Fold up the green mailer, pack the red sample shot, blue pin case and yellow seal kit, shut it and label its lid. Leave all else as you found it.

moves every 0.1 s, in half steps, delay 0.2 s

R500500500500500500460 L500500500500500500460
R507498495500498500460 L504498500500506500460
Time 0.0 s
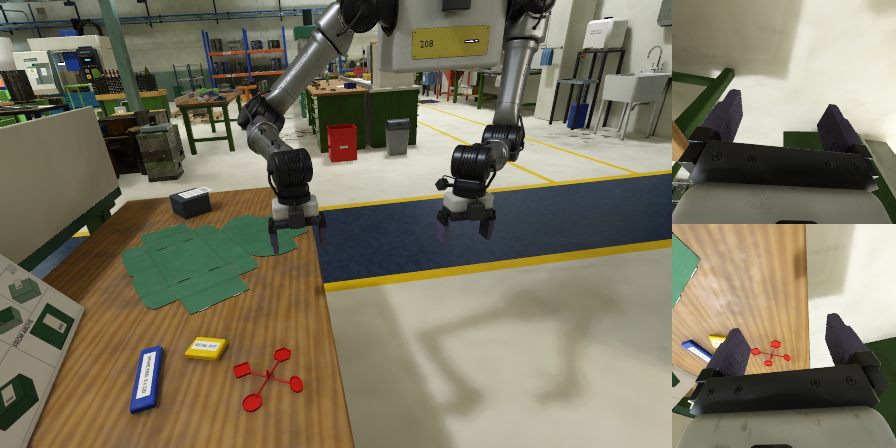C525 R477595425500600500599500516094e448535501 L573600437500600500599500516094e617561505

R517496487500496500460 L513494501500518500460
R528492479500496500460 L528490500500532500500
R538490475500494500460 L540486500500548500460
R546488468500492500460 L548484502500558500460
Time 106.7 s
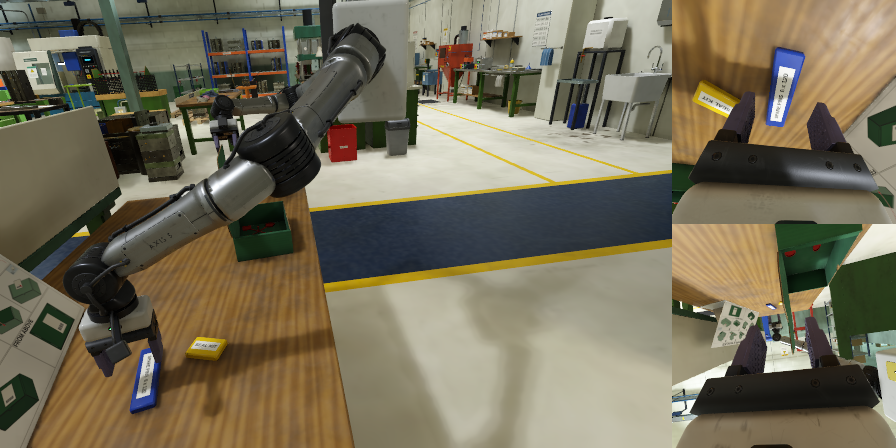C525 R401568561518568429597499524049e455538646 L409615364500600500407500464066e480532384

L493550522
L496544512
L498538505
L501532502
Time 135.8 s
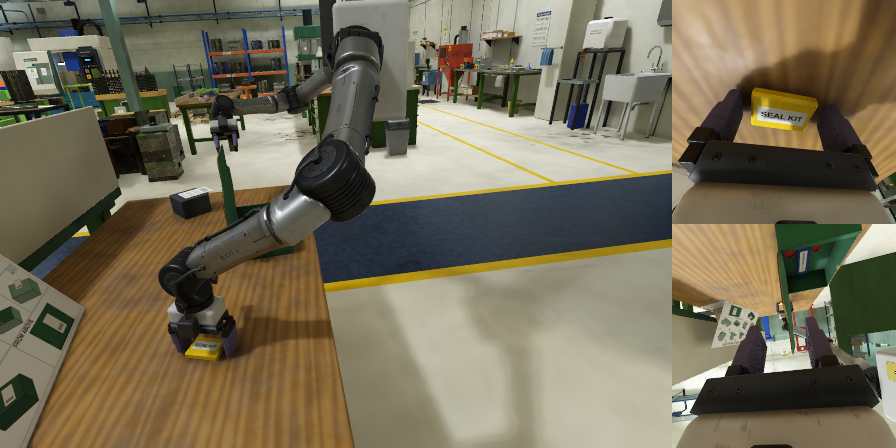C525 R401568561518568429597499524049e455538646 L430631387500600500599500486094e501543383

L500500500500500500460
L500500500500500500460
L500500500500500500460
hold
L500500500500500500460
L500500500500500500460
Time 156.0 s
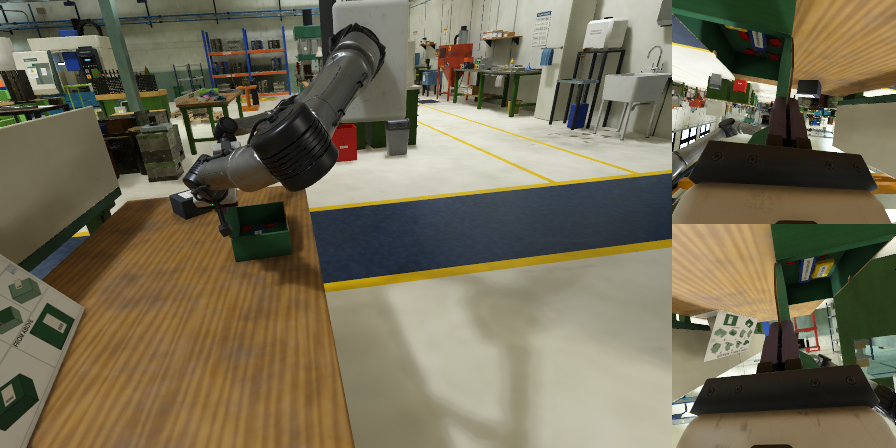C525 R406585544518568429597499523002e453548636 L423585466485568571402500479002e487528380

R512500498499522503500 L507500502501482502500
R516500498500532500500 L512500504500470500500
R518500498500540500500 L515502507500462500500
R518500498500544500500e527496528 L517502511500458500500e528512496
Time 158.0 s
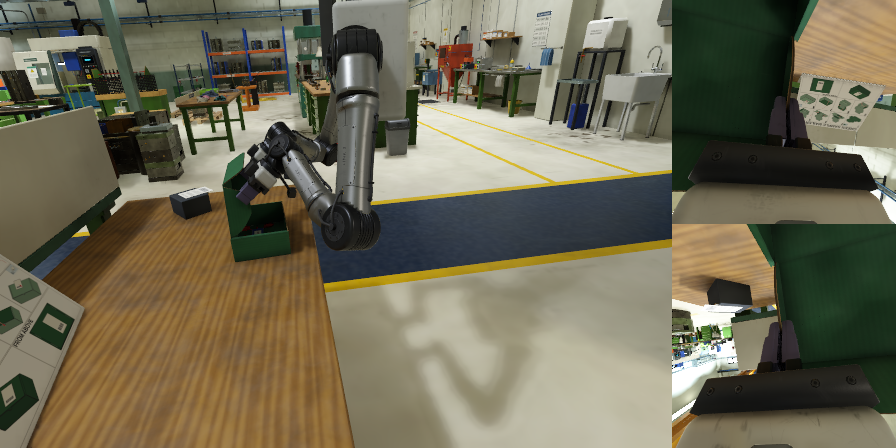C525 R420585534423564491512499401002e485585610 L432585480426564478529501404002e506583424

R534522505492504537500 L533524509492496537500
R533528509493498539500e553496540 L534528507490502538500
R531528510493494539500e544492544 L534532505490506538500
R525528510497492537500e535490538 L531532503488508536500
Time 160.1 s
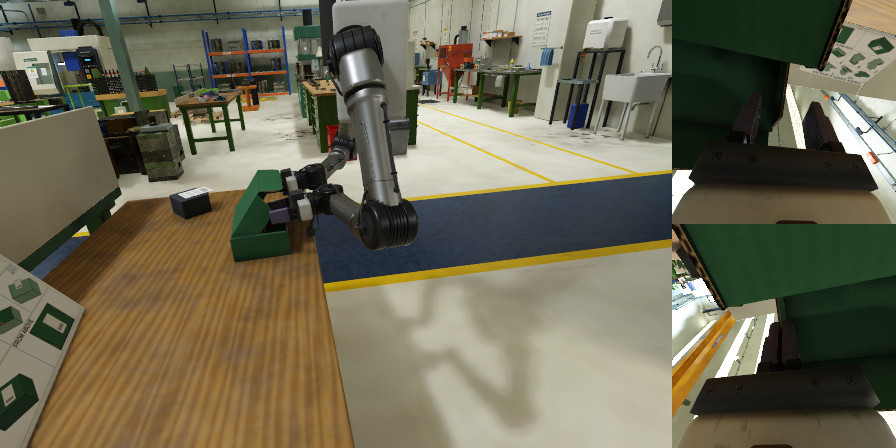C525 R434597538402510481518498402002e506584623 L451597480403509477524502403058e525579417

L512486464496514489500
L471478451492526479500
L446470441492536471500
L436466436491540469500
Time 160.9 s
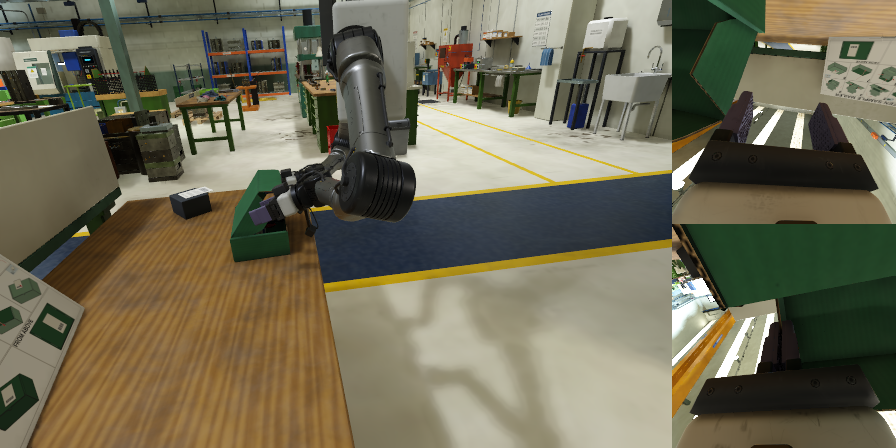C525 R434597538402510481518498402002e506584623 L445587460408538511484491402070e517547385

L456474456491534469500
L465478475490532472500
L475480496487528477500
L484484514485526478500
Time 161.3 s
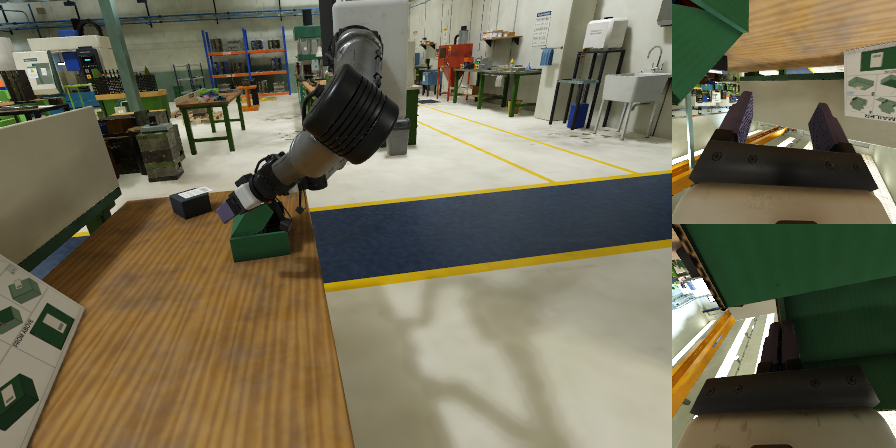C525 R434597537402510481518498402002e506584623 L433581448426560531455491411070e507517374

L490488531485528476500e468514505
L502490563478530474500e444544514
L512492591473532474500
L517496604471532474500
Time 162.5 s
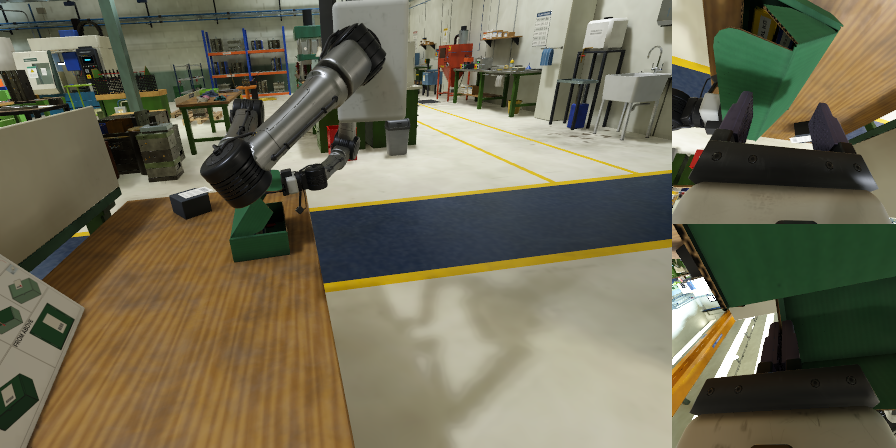C525 R434597538402510482518499402002e506584622 L438574498490599512406494466070e454546409

L505528537488510492500e462480548
L504540516494504496500e490500519
L501536504
L502520499
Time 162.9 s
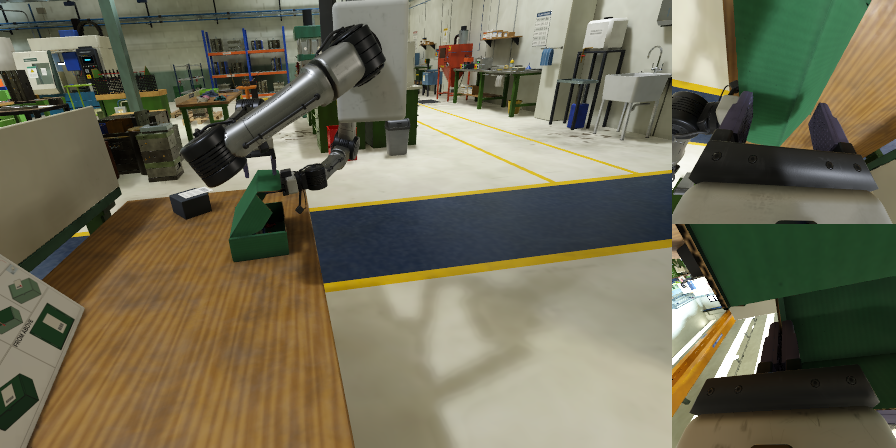C525 R433597538402510482518499402002e506584622 L440578510500600500403500478070e438541428

R500500500498500501500
hold
hold
R500498500498500501540
R500498500498500501540
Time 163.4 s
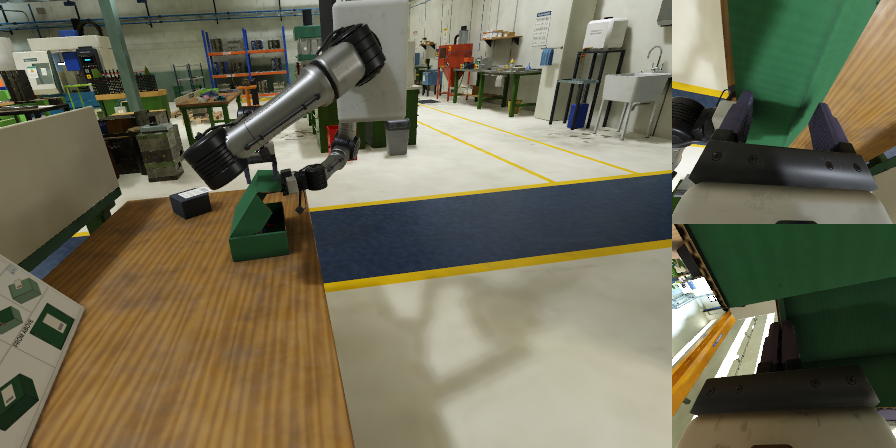C525 R434597538402509482518499402002e506584622 L441582510500600500403500478070e439543429

R500498500498500501540
R500498500498500501540
R500498500498500501540
R504500500498500501540 L500502500
R522500507500500500533
R540498517500498500500
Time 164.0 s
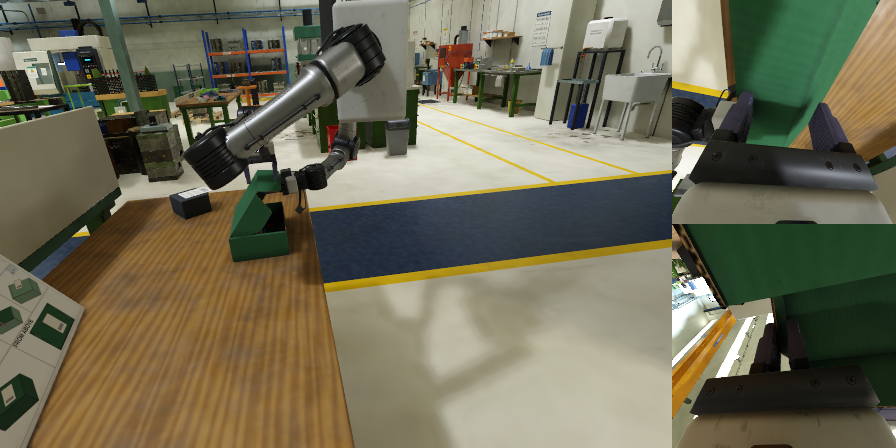C525 R433597538402509482518498402017e506584622 L441582510500600500403500478070e439543429

R551498528501498497500
R544498537504498494500
R509504552513496484500e497468556
R467512567522496473500e468460563
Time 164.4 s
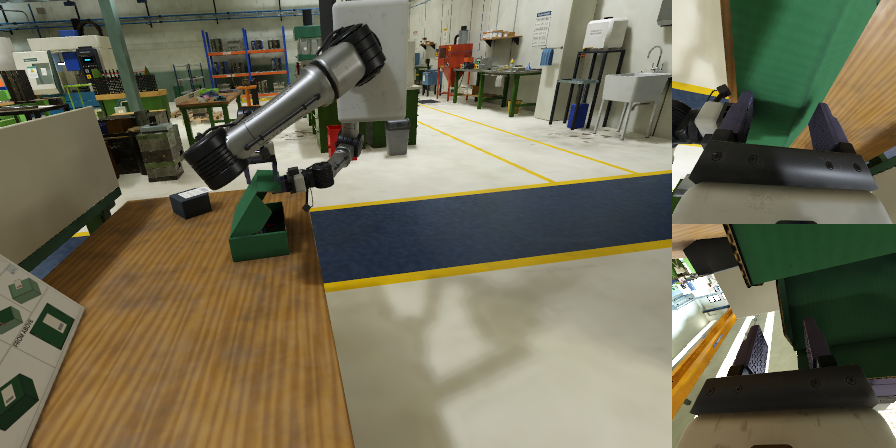C525 R441597541402510481519498402050e512582627 L441582510500600500403500478070e439543429

R432516570526498467500e447460554
R416520561525500465500e431464538
R405522543521502465500e419472517
R398524529521502465500e412480498
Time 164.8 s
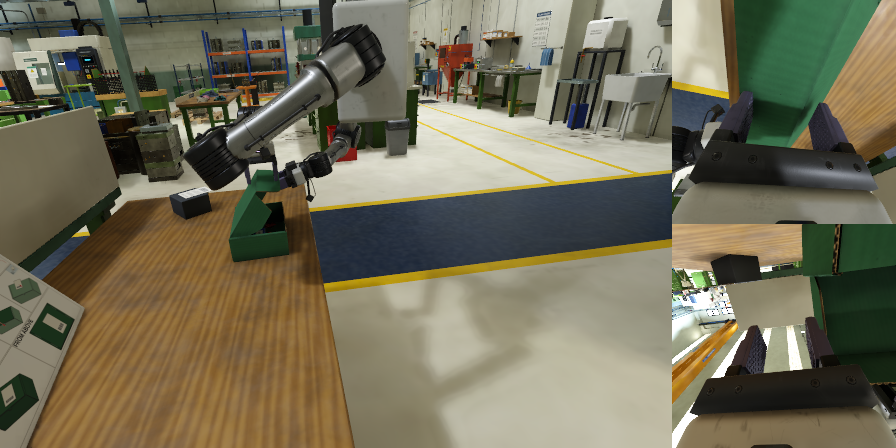C525 R436599554406530482522508403050e507574639 L441582510500600500403500478071e439543429

R397520517522498460500e400478488
R406514505521492454500e391472483
R430502490520484450500e395464481
R458492473519476448500
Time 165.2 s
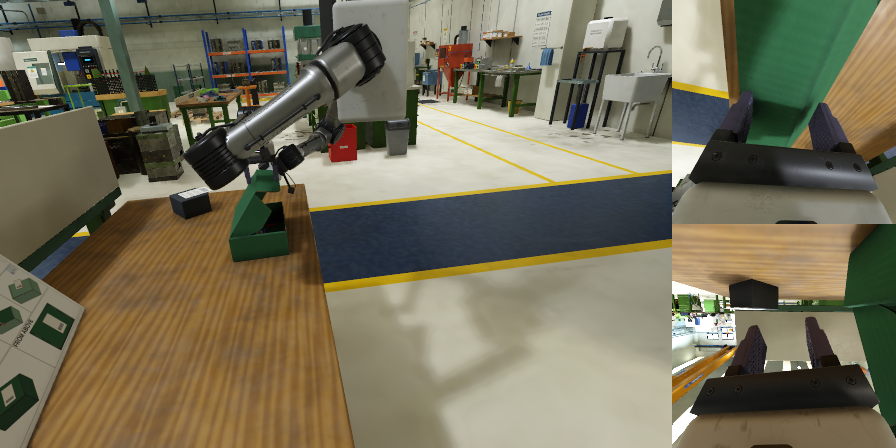C525 R415604562419557489525518405050e487569640 L441582510500600500403500478070e439543429

R477484466517470447500
R486480462514468446500
R491478463514468446500
R490478461515466448500
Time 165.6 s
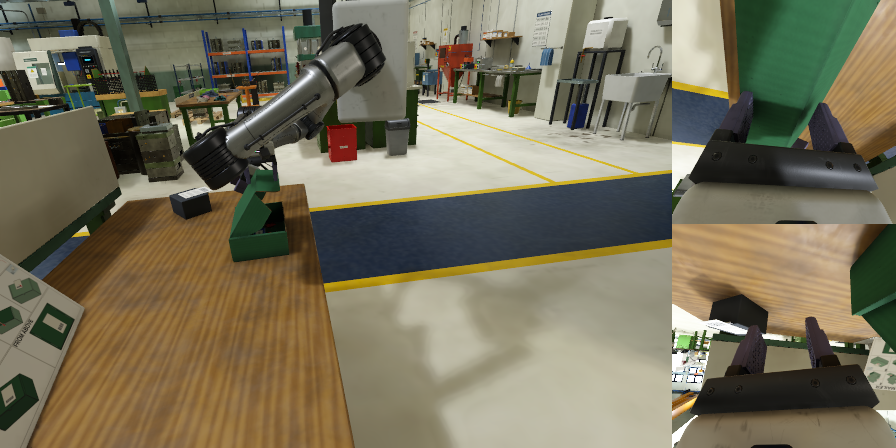C525 R403603558448584488548517414050e466561635 L441582510500600500403500478070e439543429

R485484454515462454500
R483494447515456460500
R479512437514448474500
R474526431510442488500
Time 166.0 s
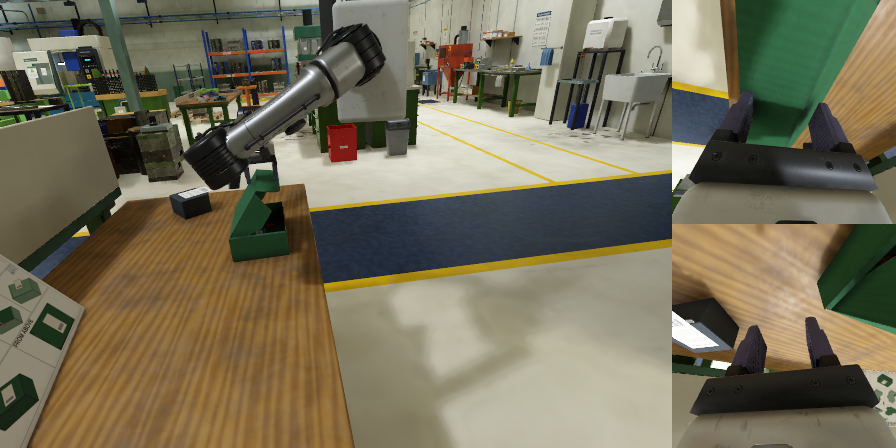C525 R400598549486599490573503431050e448554623 L441582510500600500403500478071e439543429

R472538425508440497500
R474544422505438502500
R480550418504440505500
R490556414504444505500
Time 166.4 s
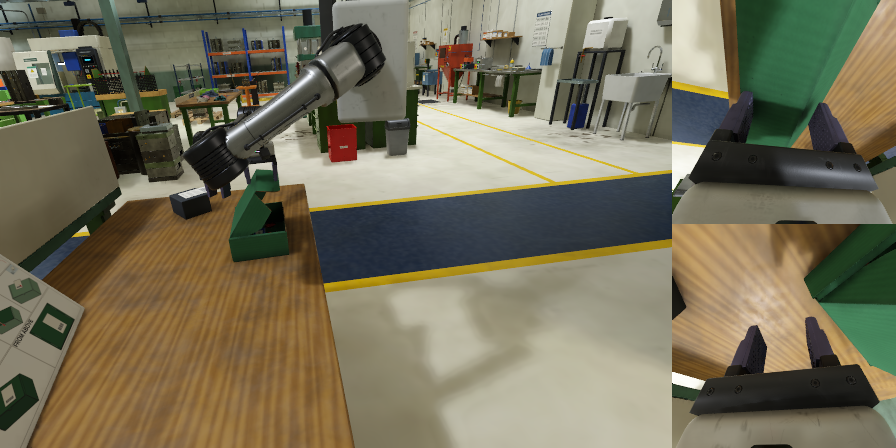C525 R394603534502600497594497467050e438551604 L441582510500600500403500478070e439543429

R504560411501454504500
R514560416501464502500
R515548437501474502500
R512532457499484503500
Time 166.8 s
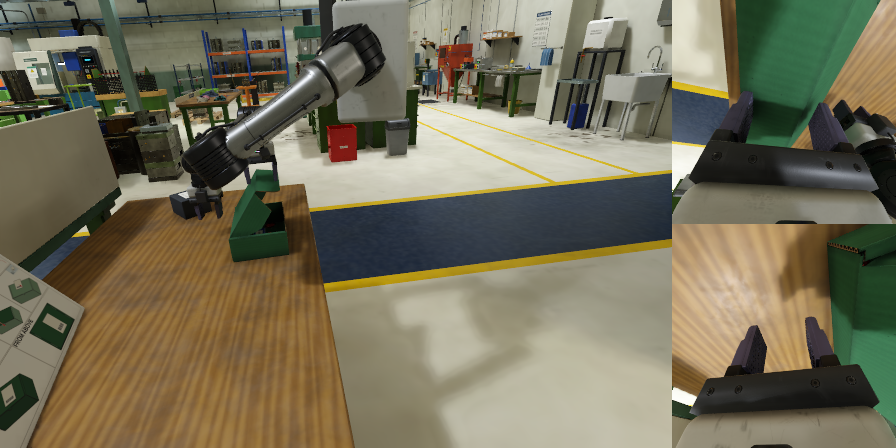C525 R392615515501600500600499508050e435552582 L441582510500600500403500478071e439543429

R509518478
R505508490500498500500
R501502497500498500500
hold
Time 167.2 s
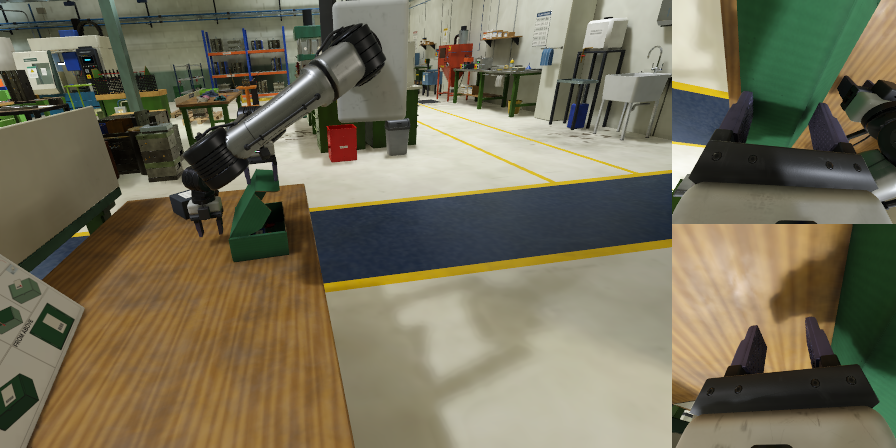C525 R394623505500600500598500522050e438554570 L441582510500600500403500478070e439543429

hold
hold
R508500505500504500540
R515500512500506500540
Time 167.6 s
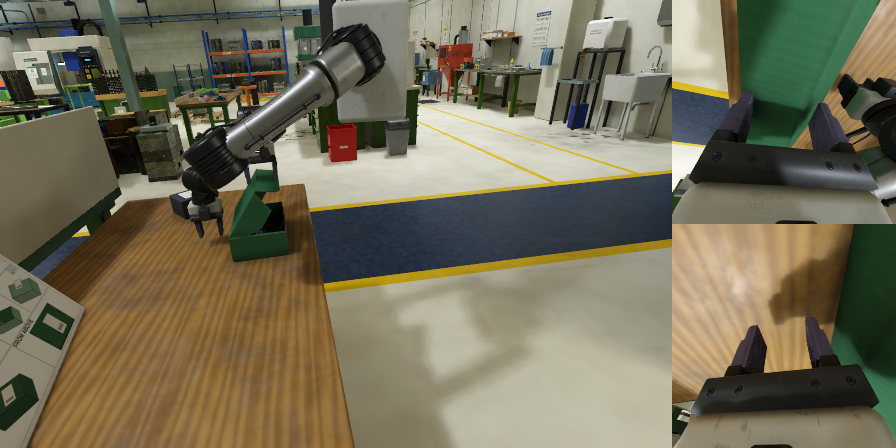C525 R394623505500600500597500523050e438554570 L441582510500600500403500478070e439543429

R517502511500504500540 L497500499500504500500
R517500505500502500539 L497500497500506500500
R511500500 L499502496500504500500
L502508499
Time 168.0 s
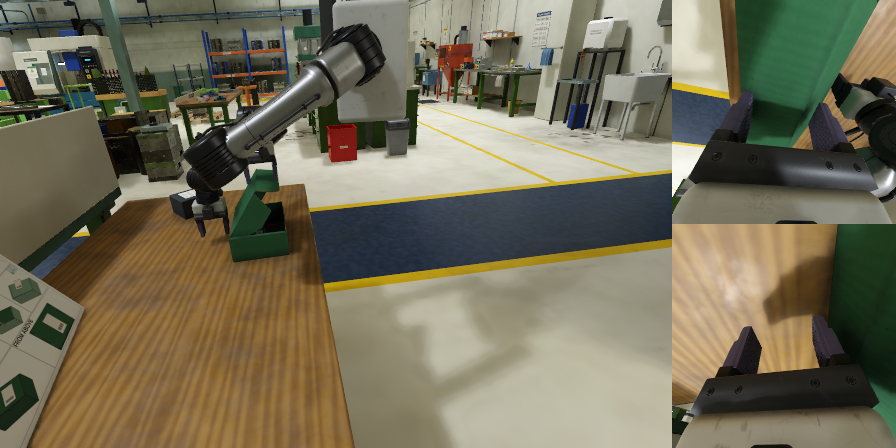C525 R398623506500600500598500520069e438555573 L440582510500600500402500480071e439543429

L503514501
L503522501
L504530500
L504538500
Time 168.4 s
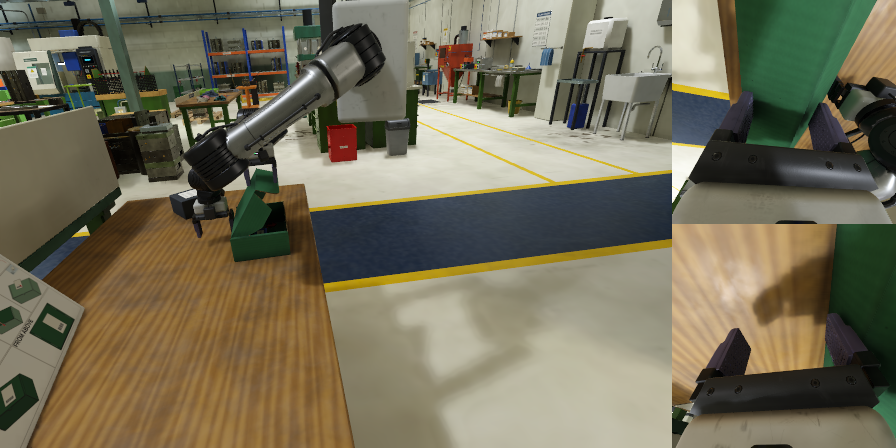C525 R398623506500600500598500519094e438555574 L440584510500600500402500481070e439543428

L499540498
L495540498
L492540496500500500497
L493536498
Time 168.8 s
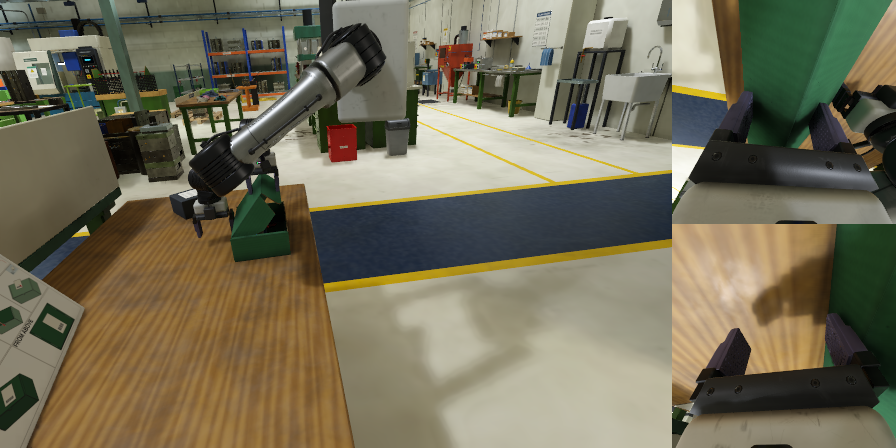C525 R398623506500600500598500519094e438555574 L441591510500600500402500481071e441546428

L497532499498500505509
L503532501498500511500
L507530502497500516500
L507528502496500518500
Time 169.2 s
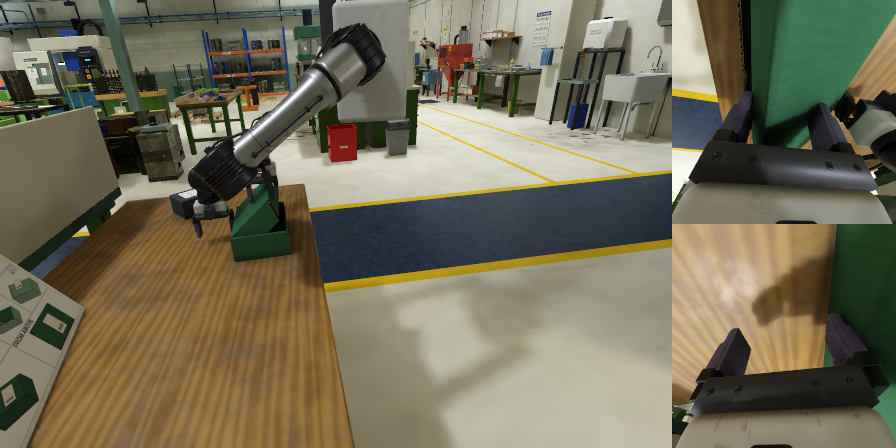C525 R398623506500600500598500519094e438555574 L440598510497600499402497481068e443549428

L507526502495500521500
L507526502496500523500
L507522502497500520500
L506518500497500516500
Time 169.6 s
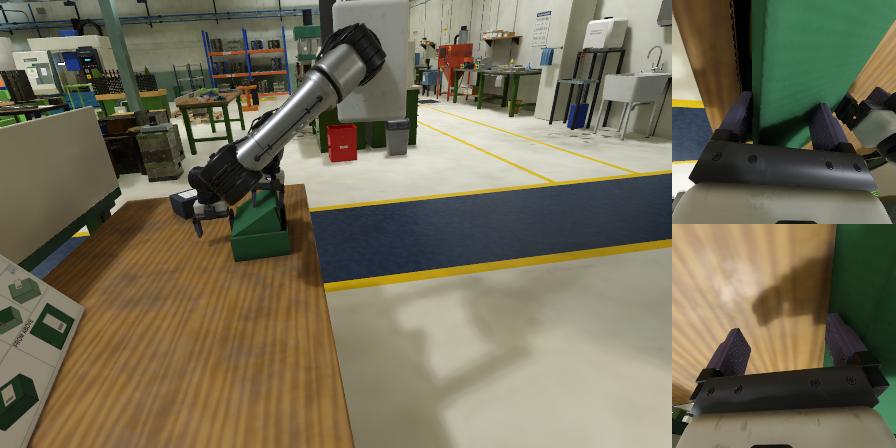C525 R398623506500600500598500519094e438555574 L442604510481598496404481481071e445552430

L504516500497500514500
L504512500498500511500
L504508500
hold
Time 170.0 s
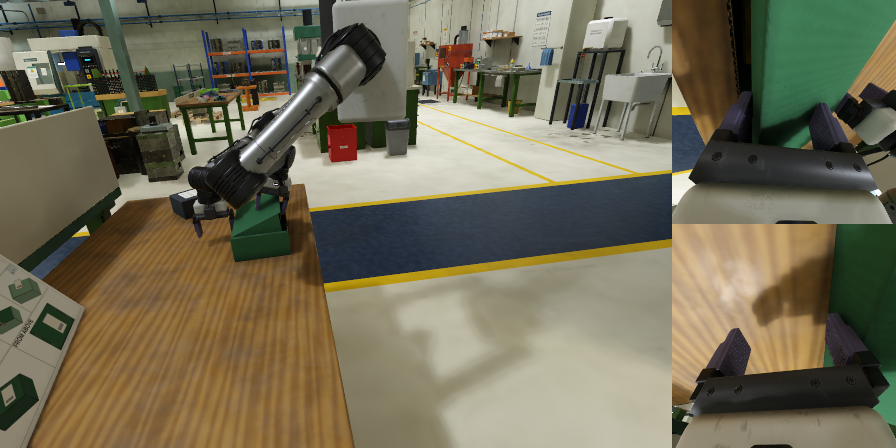C525 R398623506500600500598500519094e438555574 L443607510468595494407468482071e446556432

hold
hold
R500500500500500500460 L509500501501500487523
R500498500500500500460 L516498503504500475500
R502498499500500500460 L521500505505500468500
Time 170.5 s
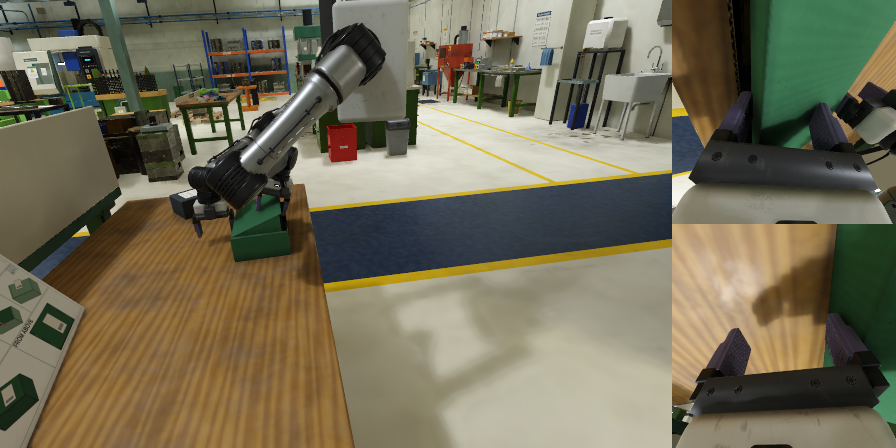C525 R398623506500600500598500519094e438555574 L443608510467594494408467482071e447556432

L518502504507500468500
R501500502500500500460 L518506504508500469500e500496489
R496500501500500500460e494494500 L516510503507500472500
R485496499500500500460 L514516503504500482500
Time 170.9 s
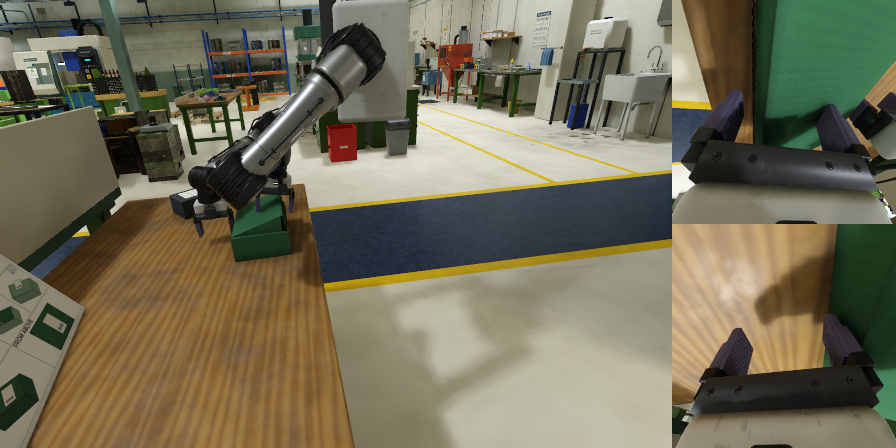C525 R399623506500600500598500519083e438555574 L447607511487599497403486481094e447556431

R475484501500500500465 L511520502
R478460510 L509520501
R483436523501500502500 L504518500
R483422540500502506500 L503514501
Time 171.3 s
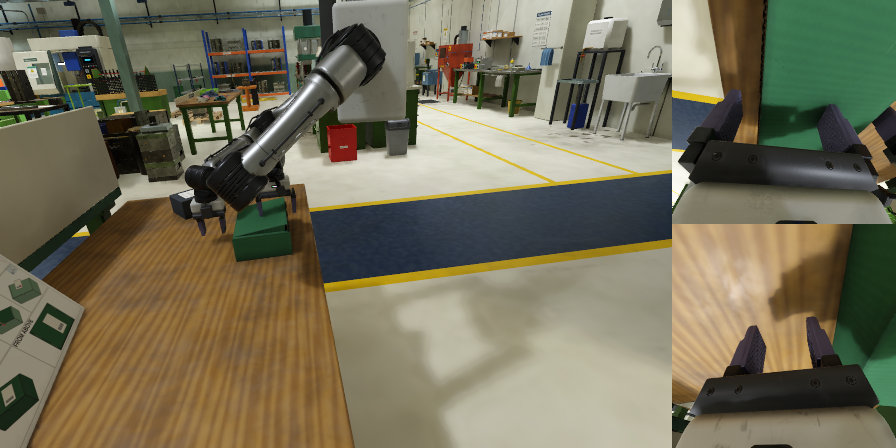C525 R395621506500600500598500519047e437553573 L449610511499600500402499481094e448556430

R481422554502506512500 L501510502
R475442577506512528500
R473464593506516540500 L501504502
R472482604507518547500
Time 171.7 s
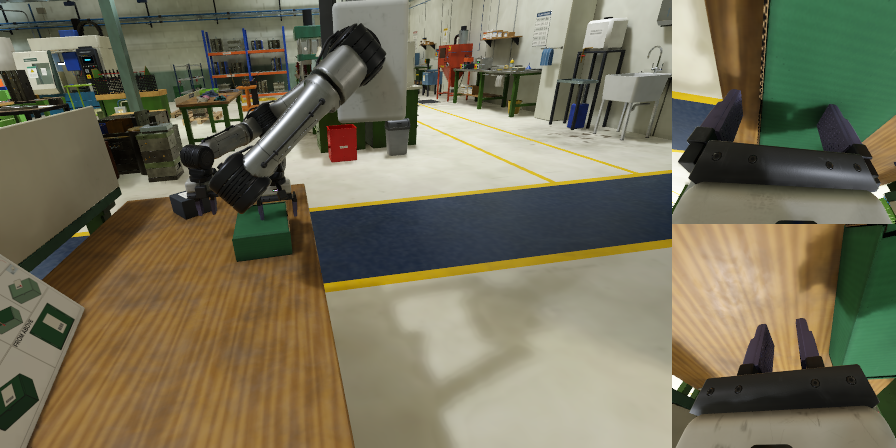C525 R391606514495600501598505517030e433548585 L449613511499600500402499481094e449557430

R470490605508520550500e517490592
R471492607508520550500
R469488607508520550500
R472490608508520550500
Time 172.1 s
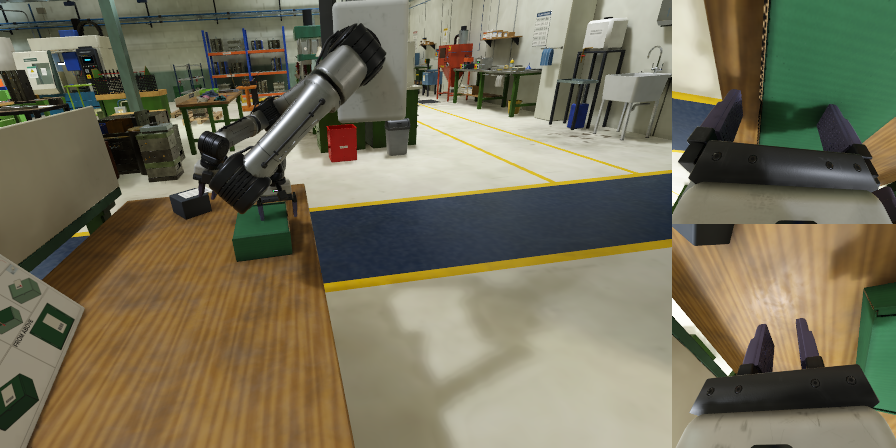C525 R385600536462592509593537505030e435545606 L449613511499600500402499481094e449557430

R473488606509520552500
R473486606510520552500
R473486606509520552500e530500553
R476486607507518553500
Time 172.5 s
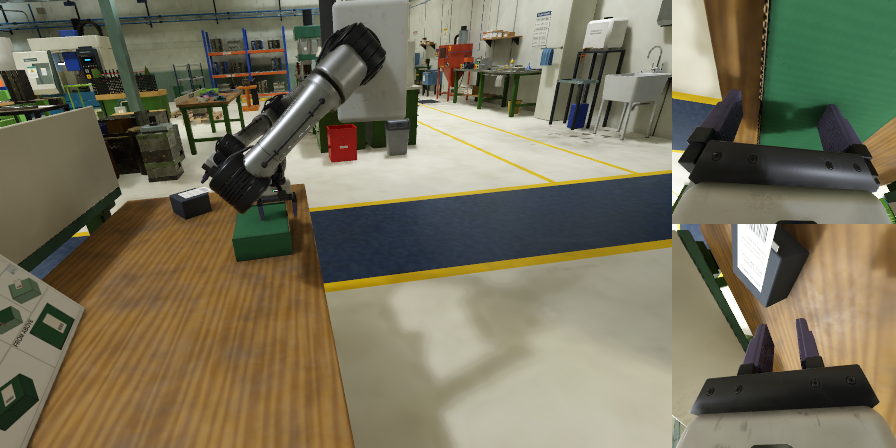C525 R379597560433571522572570496030e442545622 L449613511499600500402499481094e449557430

R477486606506512551500
R478490602505500549500
R478494596503488548500e540492551
R484500572499470539500e536484551
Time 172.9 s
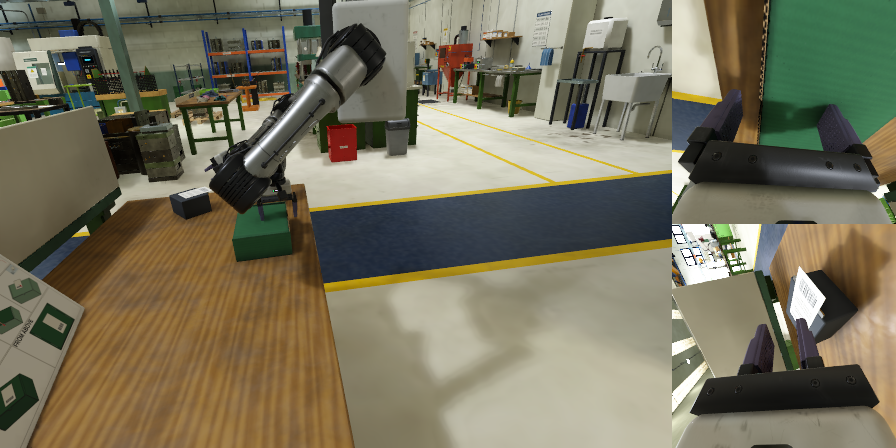C525 R374594583415539535539592493030e449546634 L449613511499600500402499481094e449558430

R491506546499456526500e535480549
R498510522499448515500e530480542
R501512504498444507500e523478534
R503514497501444502500e514478527
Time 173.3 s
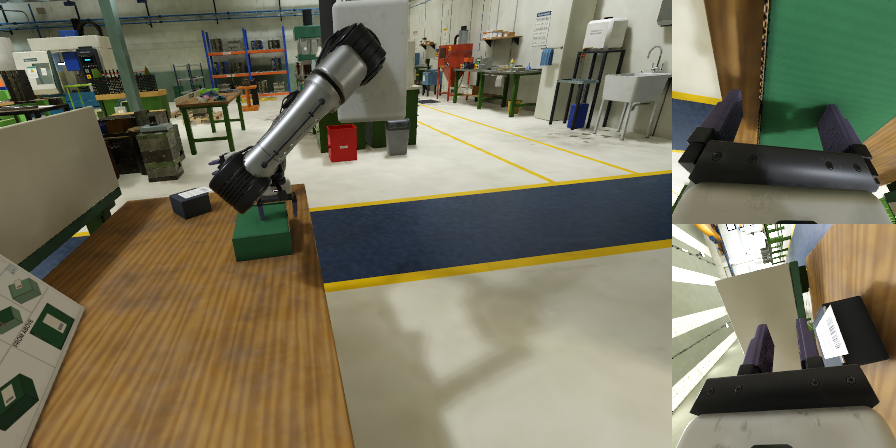C525 R370594599402512517512599498030e458543645 L449613511499600500402499481094e449557430

R505514496501444502500e509480520
R505512496501446502500
R507512495500450500500
R505512496499460498500
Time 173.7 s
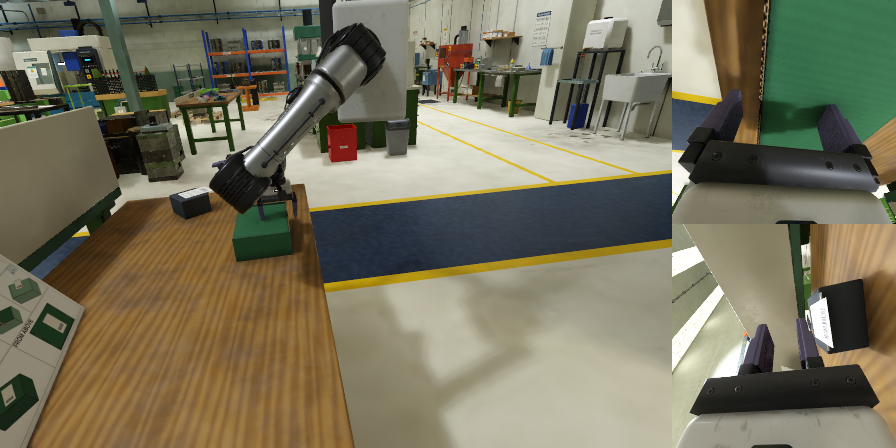C525 R371597599403508475508600502030e461539651 L449613511499600500402499481094e449557430

R504508499500472500500
R504502499500484500500
R502500499
hold
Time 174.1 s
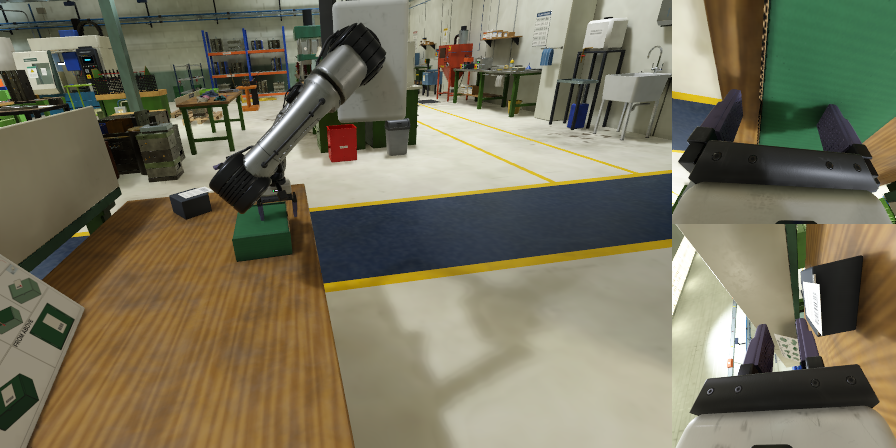C525 R372599599415508448507600504030e460536651 L449613511499600500402499481094e449557430

hold
hold
R498516501499492503500 L503482501
R496536501496482506500 L499458498
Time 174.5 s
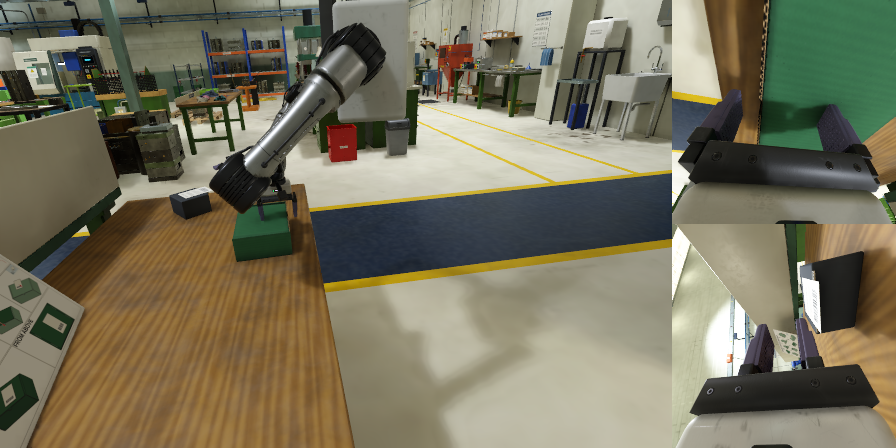C525 R372599598417508446507600504030e459536650 L449613511499600500402499481094e449557430

R496550500494476507500 L489442483
R492556496494472507500 L480438463
R487546488496478506500 L469448439
R482528479497488503500 L458462420
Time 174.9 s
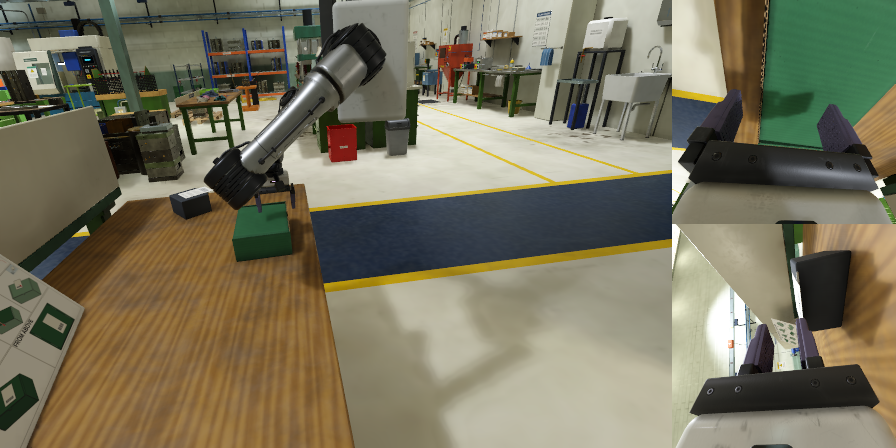C525 R371608599425503434503600502030e455540644 L448604509500600500402500481094e447554428

R476512475498496501500 L454468410
R473502474500498500500 L456470416
R474500476 L464476432
R479500478 L474484452
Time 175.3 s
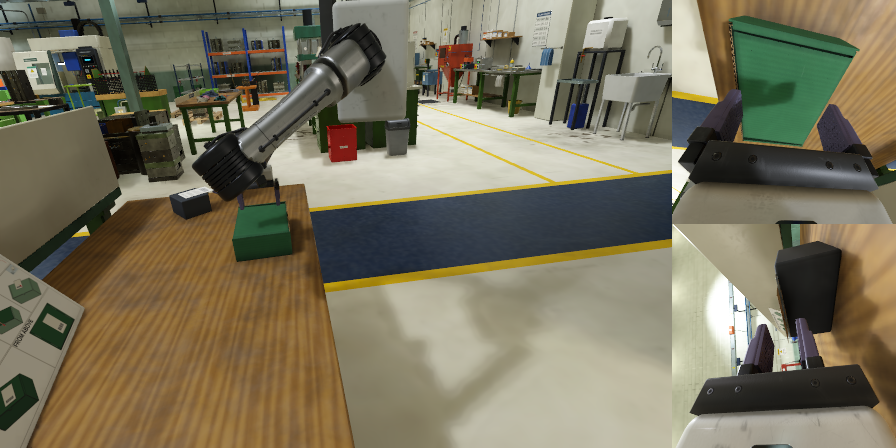C525 R367613594431500427500600500030e450548631 L439595492500600500402500481094e450544413

R488500485 L487492477
L496498495
R499500503
hold
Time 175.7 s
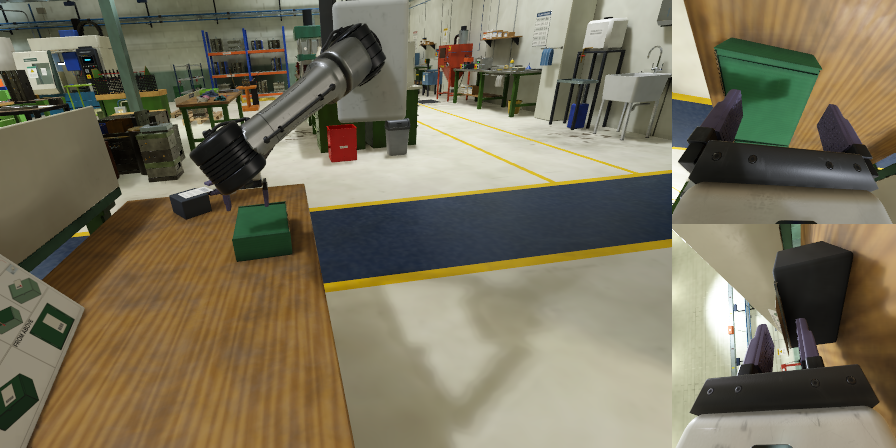C525 R363613590432500427500600500030e447550626 L434592483500600500402500481094e454537404

R500500500500500500470 L502500499500500500460
L500500500500500500460
L500500500500500500460
hold
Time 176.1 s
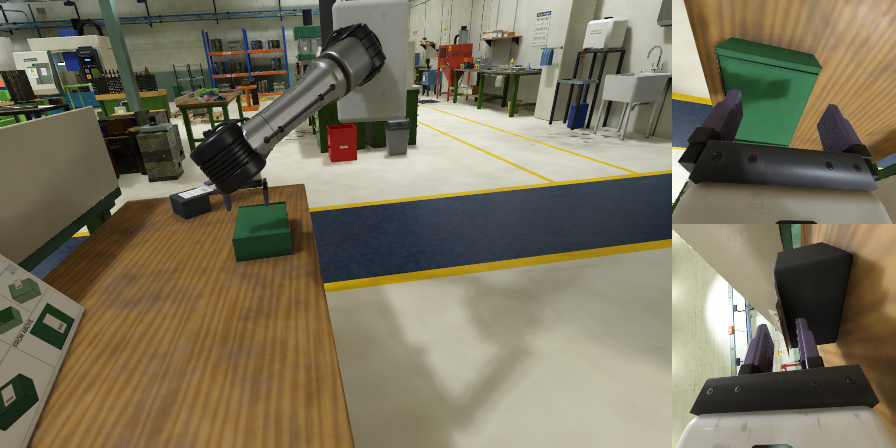C525 R363613590431500427500600500030e447550626 L435592483500600500402500481094e454537404

hold
L500500500500500500460
L500500500500500500460
L500500500500500500460
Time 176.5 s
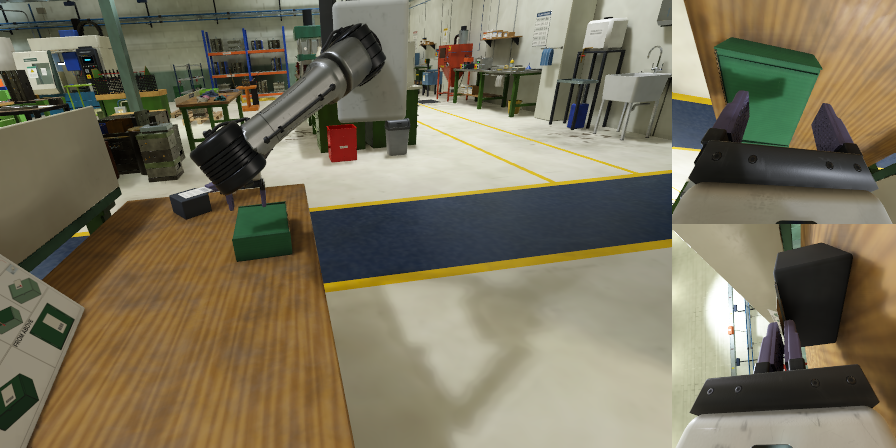C525 R363613591431500427500600500002e447550626 L434592483500600500402500481075e454537404

L500500500500500500460
L500500500500500500460
L500500500500500500460
L500500500500500500464
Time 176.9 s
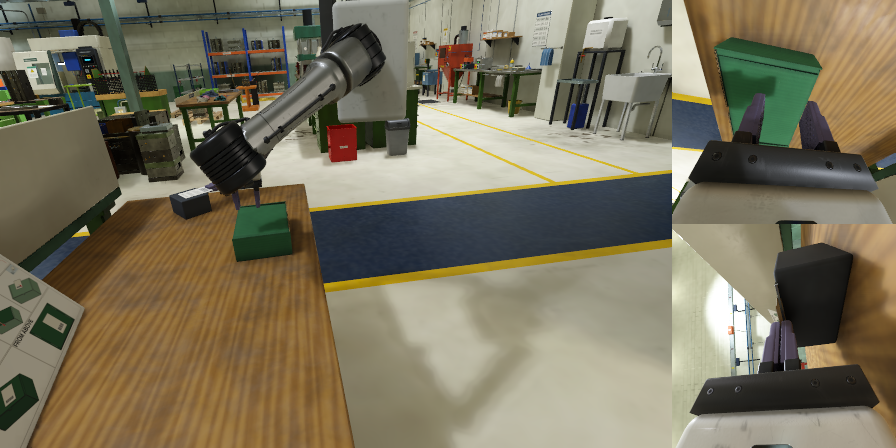C525 R363613591431500427500600500000e447550626 L434592483500600500402500481041e454537404

hold
hold
hold
hold
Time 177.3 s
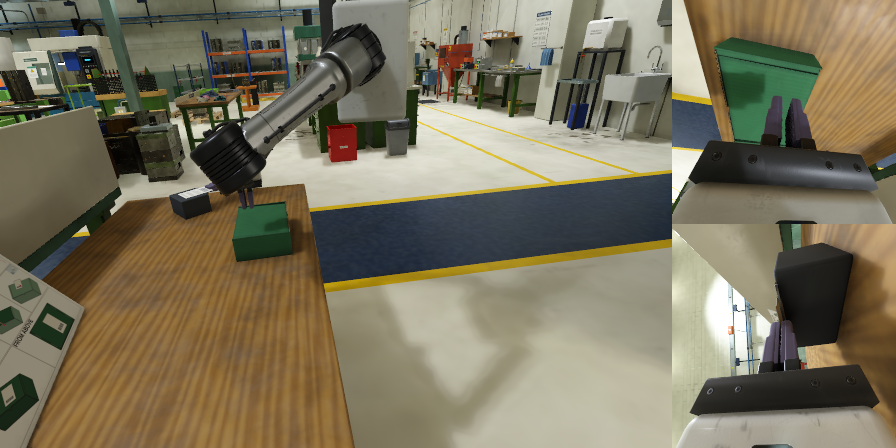C525 R363613591431500427500600500000e447550626 L434592483500600500402500481005e454537404

R500498500
R503480503
R508456505
R517438500500504500500
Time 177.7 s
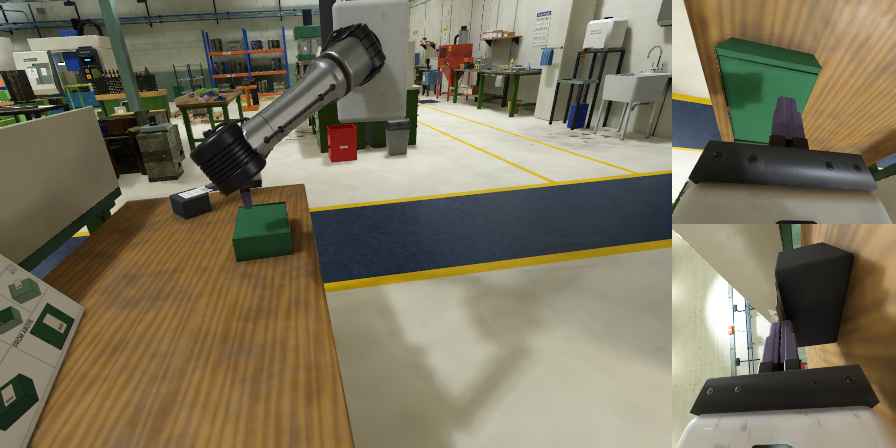C525 R363612590431500427500600500000e447550626 L434592483500600500402500481000e454537404

R533434486500506500500
R556452460500510500500
R569476438500512500500e538492546
R577492425500514500500e538514527
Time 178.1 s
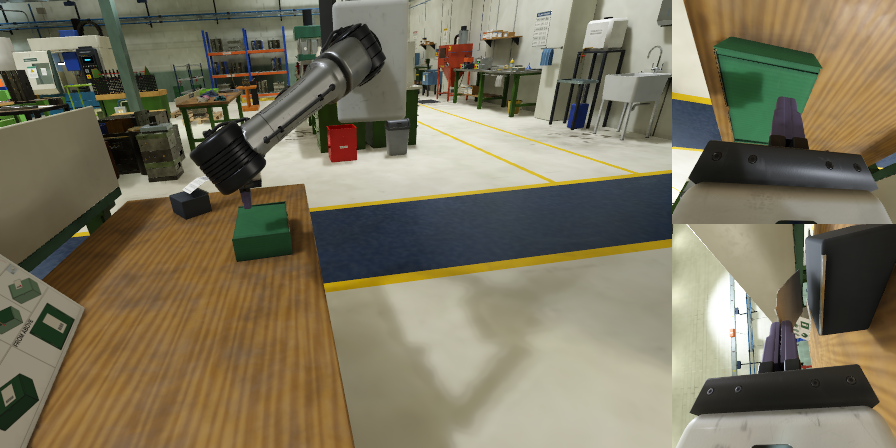C525 R368599589428500430500600500000e450539640 L434592483500600500402500481000e454537404

R576496423498516501500e537530514
R577498425498516501500e534536505
R579498424501516502500e526540495
R578498422501516502500e520542484
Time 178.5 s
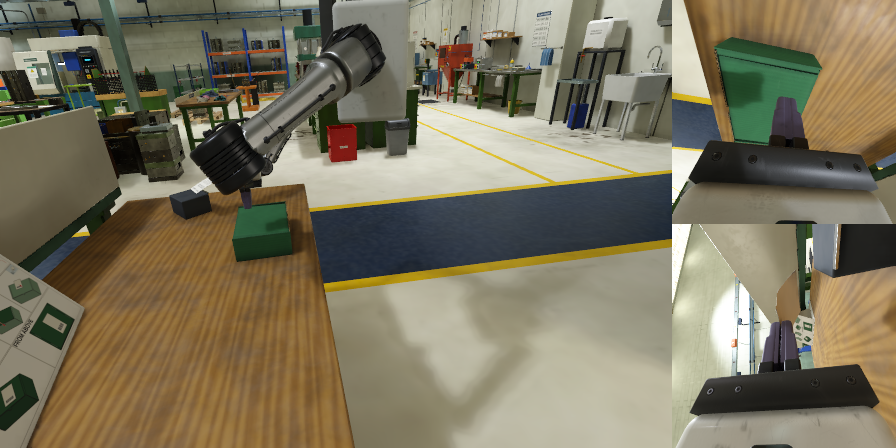C525 R385597573421500439501600500000e459541647 L434592483500600500402500481000e454537404

R576498423500516500500e514546476
R576498423500516500500e512550468
R577498425501516502500e511554460
R577498425501518502500e512558451 L500500500
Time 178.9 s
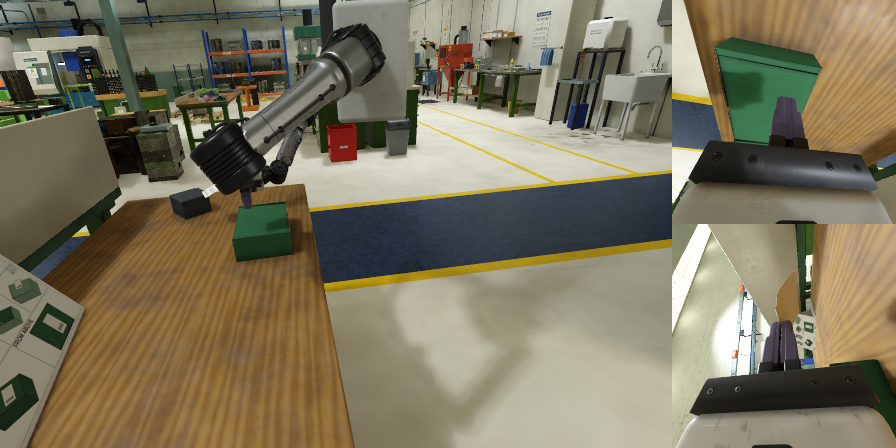C525 R402597556414500450501600500000e464550644 L434592483500600500402500481000e454537404

R576498423500518500500
R576496423500516500500
R577496425500516500500 L499502503
R577498425500516500500e526562420 L492506520
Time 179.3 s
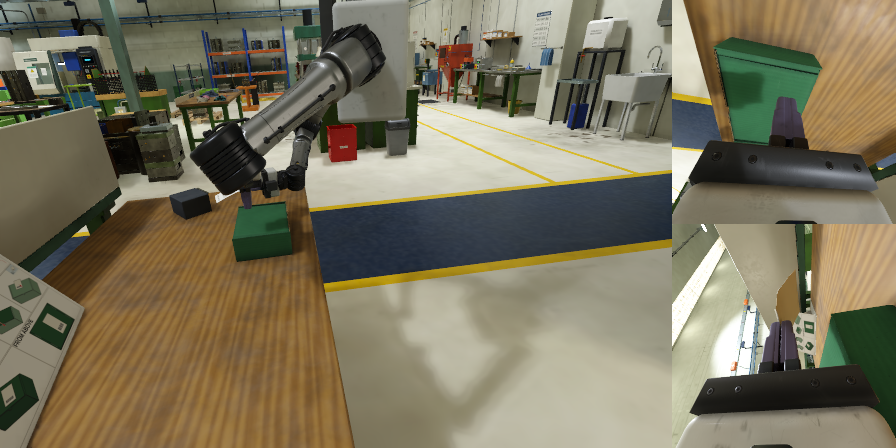C525 R418596539408501461500600500000e466563634 L434592483500600500402500481000e454537404

R577498425498516501500e530560412 L485512540
R574498428500516500500e535556410 L475520565
R571504431501516497500e540550413 L471524577
R555522448501512491500 L476520567
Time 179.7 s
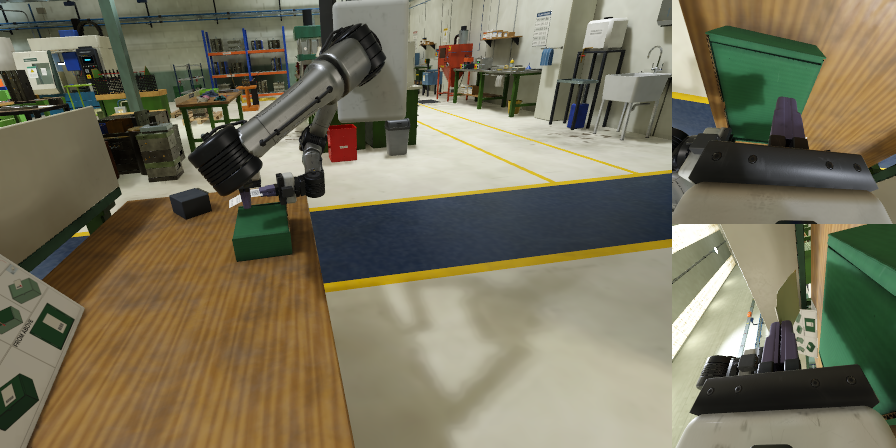C525 R435596522404500473501600500000e472577617 L432594489500600500402500481000e451539408

R537540463503508484500 L483514547
R518548480506504481500 L490508525
R506546493504502482500 L495504510
R500530500501500487500 L497502503
